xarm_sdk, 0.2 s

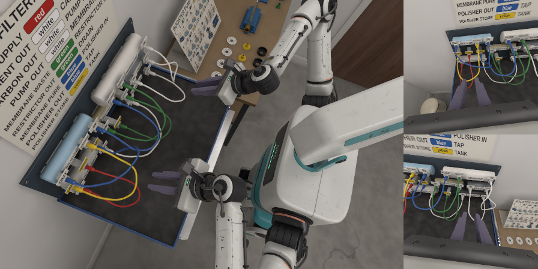R 456 -116 269, 71 -6 -71, -8 -100 0, 24. L 453 224 270, 71 6 -70, 9 -100 0, 24. Base. Camera 343 349 1030, 5 -38 -92, -93 -36 10
right.set_servo_cartesian([456.3, -115.9, 268.7, 179.9, -45.0, -4.5])
right.set_gripper_position(158)
left.set_servo_cartesian([453.4, 224.3, 270.0, 179.8, -45.2, 5.2])
left.set_gripper_position(162)
base.move(0.0, 0.0, 0.0)

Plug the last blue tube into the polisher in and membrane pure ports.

finish()
